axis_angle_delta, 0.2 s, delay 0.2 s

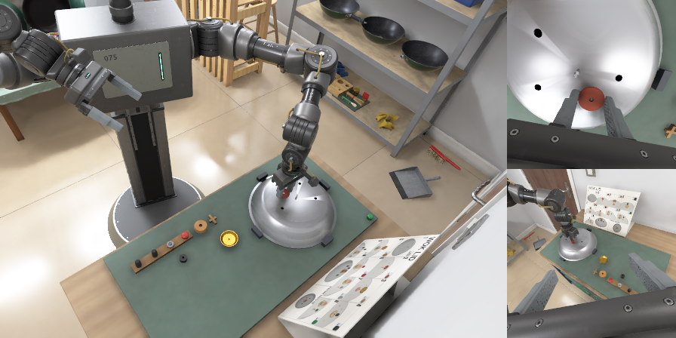R 400 -66 1321, 46 69 -56, 85 -53 4, 110. L 524 372 943, 0 0 -100, 24 -97 0, 39. Base. Camera 1082 -99 1904, -55 33 -77, 40 91 10

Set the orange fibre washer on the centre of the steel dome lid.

right position: 0.0 0.0 0.0
left position: 0.6 2.5 2.8; rotation: -0.01 -0.04 1.00 2.6; gripper: 3.3
base: 0.0 0.0 0.0
